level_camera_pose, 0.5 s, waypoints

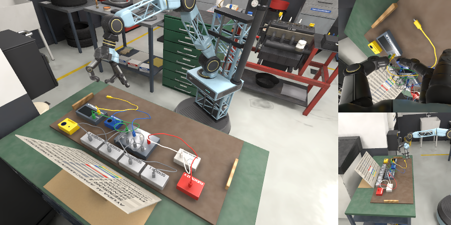R -316 542 789, -24 87 -42, 84 40 35, 24, tips 0 -25 158, 30 122 159, 0 22 160, -30 125 157. Base. Camera 704, 3 68 73, 100 -5 0
R421636447476587458584540535024t500500500i500500500m500500500r500500500 B500500500

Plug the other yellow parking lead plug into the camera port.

R422636453453588492555536575024i500502499r500499501
